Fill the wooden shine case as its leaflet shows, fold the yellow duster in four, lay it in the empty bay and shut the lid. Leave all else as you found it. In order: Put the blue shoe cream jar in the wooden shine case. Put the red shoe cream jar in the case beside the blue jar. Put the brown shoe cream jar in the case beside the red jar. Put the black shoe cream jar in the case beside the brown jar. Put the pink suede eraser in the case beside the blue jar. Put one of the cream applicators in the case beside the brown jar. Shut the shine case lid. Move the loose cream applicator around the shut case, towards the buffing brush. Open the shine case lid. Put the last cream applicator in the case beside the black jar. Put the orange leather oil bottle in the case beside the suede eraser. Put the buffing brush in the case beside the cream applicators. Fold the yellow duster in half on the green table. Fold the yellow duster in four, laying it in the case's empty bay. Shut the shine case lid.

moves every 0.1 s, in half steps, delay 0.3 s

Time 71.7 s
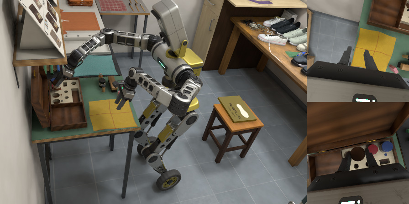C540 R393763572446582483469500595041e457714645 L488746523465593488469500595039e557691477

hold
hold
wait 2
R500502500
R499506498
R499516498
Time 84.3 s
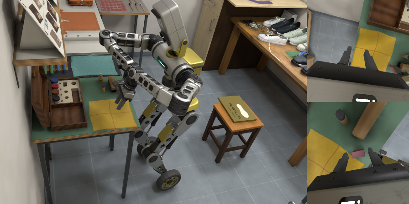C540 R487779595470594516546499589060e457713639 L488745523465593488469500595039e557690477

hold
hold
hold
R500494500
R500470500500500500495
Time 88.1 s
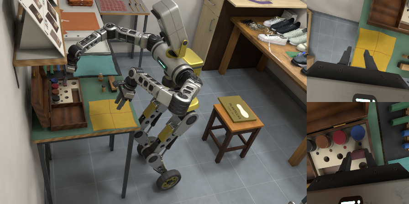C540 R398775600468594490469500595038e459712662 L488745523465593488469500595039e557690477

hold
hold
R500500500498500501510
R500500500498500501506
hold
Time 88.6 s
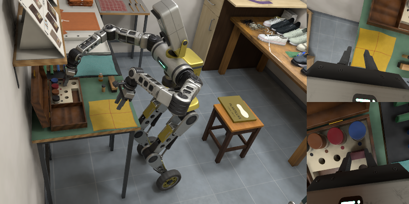C540 R399780600468594490469500595038e459713662 L488745523465593488469500595039e557690477

hold
R500486500
R500462500
R511446500
R530448502
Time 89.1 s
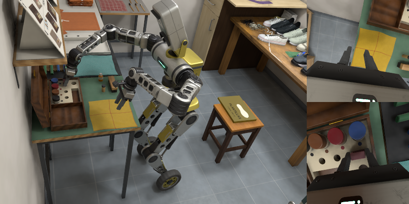C540 R399779600468594489469500595044e460713662 L488746523465593488469500595039e557690477

R556462503
R586482503
R608496503
R615500505502500499500
R617502506e517494534
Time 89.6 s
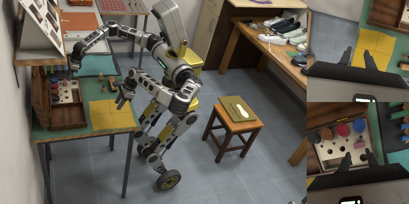C540 R411768601467594489469500595044e462708670 L488746523465593488469500595039e557690477

R617502505e513494525
R615502505e511494517
R615502505
R599506504
R573510503
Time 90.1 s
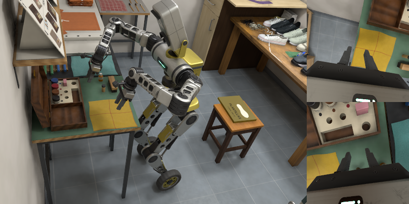C540 R442768602467594490469500595044e466707679 L488746523465593488469500595039e557691477

R543512501
hold
R504502499500500500500
hold
hold
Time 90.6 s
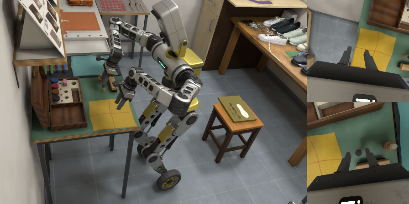C540 R459769603467594490469500595044e466708679 L488745523465593488469500595039e557691477

hold
R500524500
R500546500
R500550500
R499542498
R499526498
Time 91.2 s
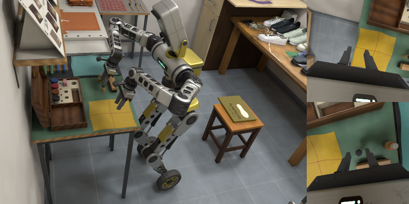C540 R459773602467594490470500595044e466710678 L488745523465593488469500595039e557691477

R500510500500500500475
hold
hold
hold
R500494500
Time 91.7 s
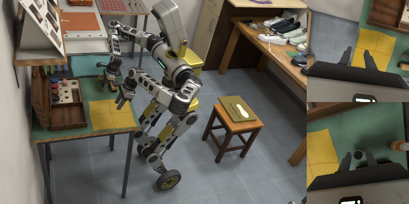C540 R459780602467594490470500595023e465713677 L488745523465593488469500595039e557691477

R500468500500500500495
R500438500e505472507
R497418499e505460507
R488412496
R454432485
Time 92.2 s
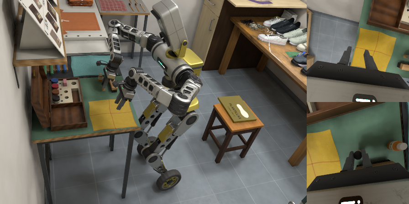C540 R459773602467594490470500595022e466710678 L488745523465593488469500595039e557691477

R420458472
R397480463
R388494460e481496458
R385500459e480496450
R385502459e480500444
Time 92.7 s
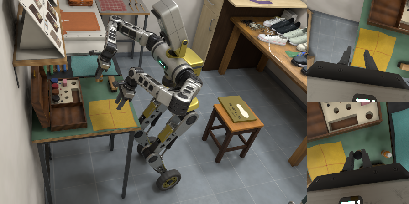C540 R444758597468594490470500595022e464704674 L488746523465593488469500595039e557690477

R384502457e480500433
R388506460
R412528468
R441554479
R469564490
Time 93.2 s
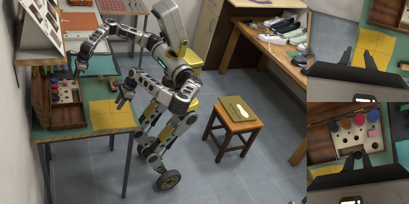C540 R412758586468594490470500595022e459704657 L488746523465593488469500595039e557691477

R489558498
R500536500
hold
hold
hold
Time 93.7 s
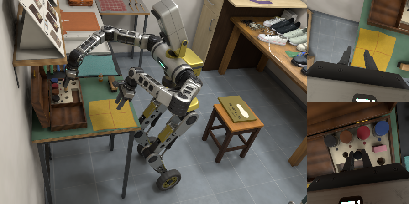C540 R404771583467594490470500595022e457710651 L488745523465593488469500595039e557691477

hold
R498502501
R497504499
R499516498
R500526500
R500532500
R500528500
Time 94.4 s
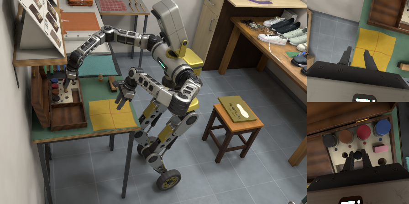C540 R404773583467594490470500595022e457711651 L488745523465593488469500595039e557691477

R500516500
R500506500
hold
hold
R500502500500500500510
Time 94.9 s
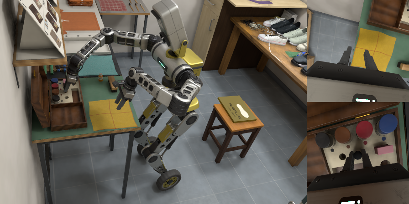C540 R404778583467594490470500595022e457714650 L488745523465593488469500595039e557691477

R500502500500500500506
hold
hold
R500482500
R500454500
R499430498
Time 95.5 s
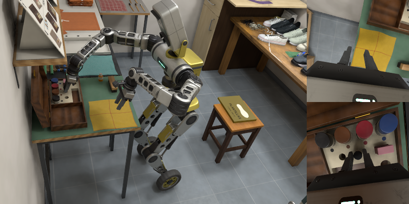C540 R404779583467594490470500595028e457714650 L488746523465593488469500595039e557691477

R501420496
R497414486495500510540
R492406471490500531540
R486402461485500548523
R480400452483500553500e505462502
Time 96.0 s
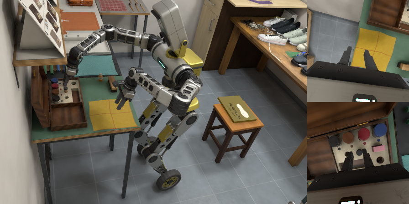C540 R404761581464593488470500595049e458706651 L488746523465593488469500595039e557691477

R472406446482500551500
R463416439484500549500
R453432436486500543500
R444444435487500541500
R445458441488500536500
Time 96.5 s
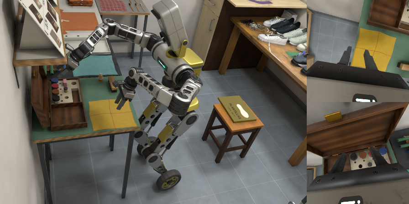C540 R397735568427564477470500595072e458698650 L489745523465593488469500595039e557690477

R455470452491498529500
R469480469494498519500
hold
R497500497
R500500500
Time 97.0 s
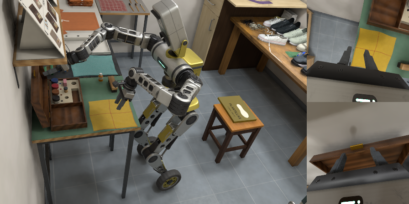C540 R385724554412538472469500595072e458700637 L488746523465593488469500595039e557690477

hold
hold
R479512495
R457524488
R451530484
R459524487
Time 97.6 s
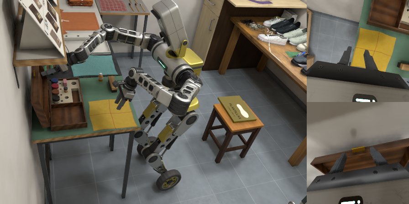C540 R383725553412537471469500595072e458701636 L489745523465593488469500595039e557690477

R478512493
R493504498
hold
hold
R500500500500502500472
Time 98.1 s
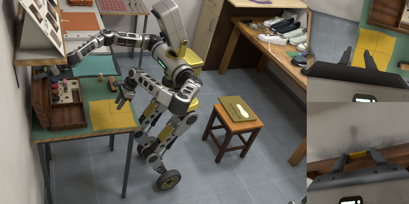C540 R374730550412538471469500595072e458705629 L488745523465593488469500595039e557690477

hold
R500500500
hold
R505500502
R532496512501500496492e497482527
R563492522504500492500
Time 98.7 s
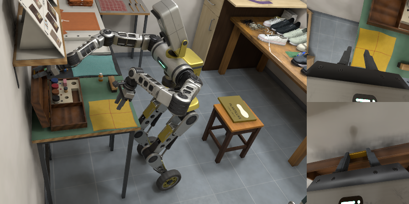C540 R374730550412538472470500595050e458705628 L488746523465593488469500595039e557690477

R589496529504500488500
R601504533505500485500
R607518536505500483500
R607530536505500483500e503490548
R601544533505500483500e503494537
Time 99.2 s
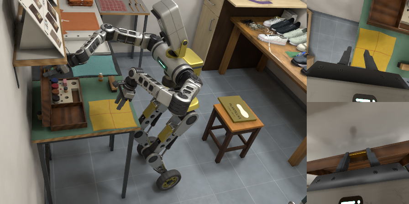C540 R392728556414543473470500595050e458701641 L488746523465593488469500595039e557690477

R594554532505500483504e501504527
R587566530507500483492
R580574528505500485500
R570584523505500485500
R561584521505500485500
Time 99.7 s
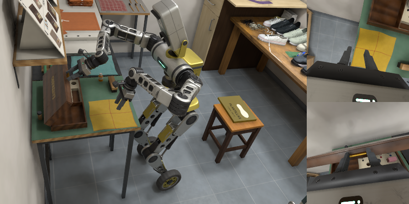C540 R419741565421556474469500595050e458701650 L488745523465593488469500595039e557690477

R543574514504500488500e497524499
R529560511503500490500e499516496
R522550507504500492500
R517548507504500492500
R515542505502500493500
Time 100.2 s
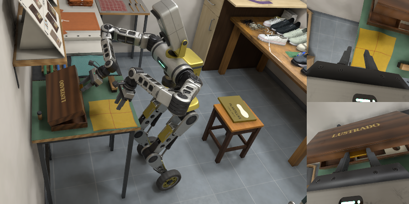C540 R433761569427564476469500595050e457709651 L488746523465593488469500595039e557690477

R512538504502500493500
R510534503502502495500
R509532501502502495500
R507520502
hold
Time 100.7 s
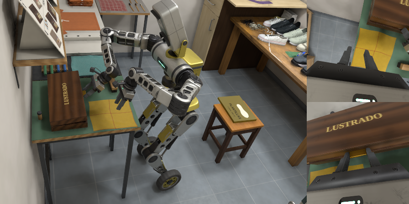C540 R436773570430568477469500595050e457715650 L488746523465593488469500595039e557690477

hold
hold
R504500501501500497516
hold
hold
hold
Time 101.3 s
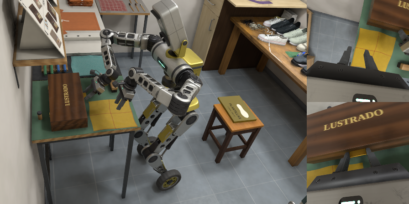C540 R436776571431569477469500595058e457716650 L488746523465593488469500595039e557690477

R504486501
R517464505
R526446512e499470509
R530438519e503462514
R529444532501506497474
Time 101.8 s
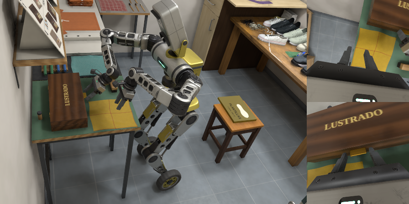C540 R438772571432569478469500595066e457714650 L488746523465593488469500595039e557690477

R520462550501516491500
R513476570502522487500
R508488586503526486500
R507492595503528484500
R506492593503528484500
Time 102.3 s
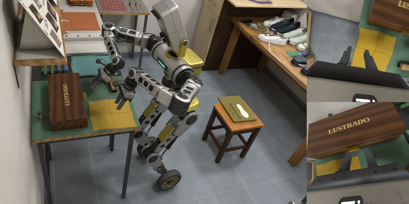C540 R445759583434573485479501598040e459707659 L488746523465593488469500595039e557691477

R506494581503526486500e522490556
R505496560503520490500
R502498535502510495500
R501500515501504497500
hold
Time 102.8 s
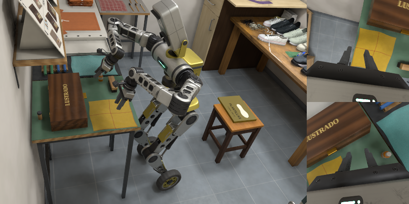C540 R447758605442581501502500600040e464706675 L488745523465593488469500595039e557690477

hold
B500500501
B500500508
B500500520
R499500498 B500500534
L501500497 B500500547
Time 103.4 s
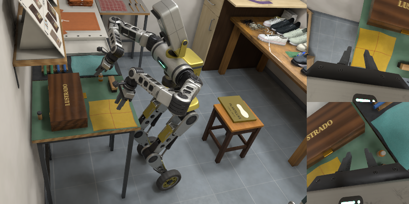C540 R447757606443582502504500600040e464706675 L489746523465593488469500595039e558690477

B500500557
R501500497 L502500499 B500500565
L502500499500498500500 B500500571
B500500574
B500500573
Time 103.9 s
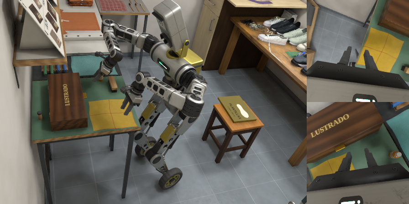C540 R447758586443582493487500599040e452706654 L502745511467593483454500589039e581691477

B500500569
B500500563
B500500554
B500500543
L498500501 B500500530
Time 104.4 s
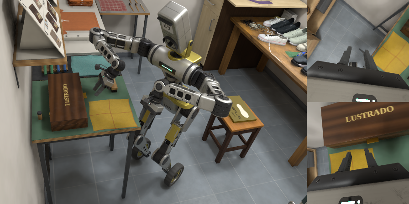C540 R455758554447582478461500592040e442706621 L529746496473593474431500572039e613691485

R499500503 B500500516
L496500501500502500500
hold
hold
hold
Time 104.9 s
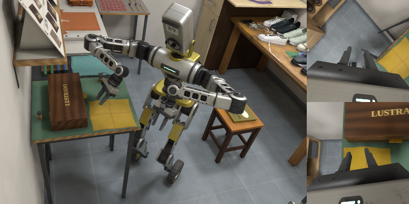C540 R461758541450582472450500587040e440706609 L541746492476593471423500563039e624691490

hold
R471502496
R440502488501502497500
R414504485502502495500
R398504482502502495500
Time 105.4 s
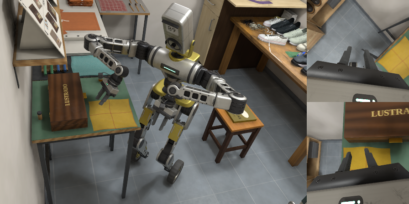C540 R459758541450582472450500587040e440706611 L541746493476593471423500564039e624691490

R391504480501504497500
R388504479501504497500
R388504479502502495500
R388504479502502495500e500498494
R390504478501502497500e500494483
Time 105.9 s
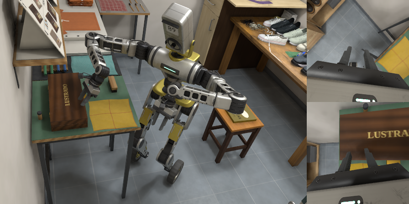C540 R432759536453585475453500588040e440708619 L541745493476593471423500564039e624691490

R389504476501502497500
R389504476501504496500
R390506478501504496500
R401514480501502497500
R419526483501502497500
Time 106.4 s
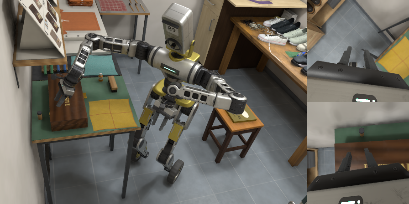C540 R401760530456587478455500589040e440708613 L541746493476593471423500564039e624691490

R451540488
R483546493
R497530497
hold
hold
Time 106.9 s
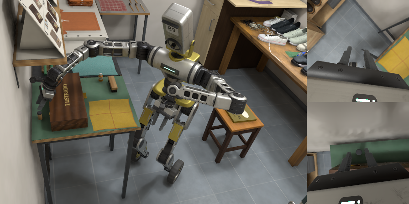C540 R383768527458588479457500590040e441712601 L541746493476593471423500564039e624691490

R502500499
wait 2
R499522498
R499544496
R497550497
R497542499
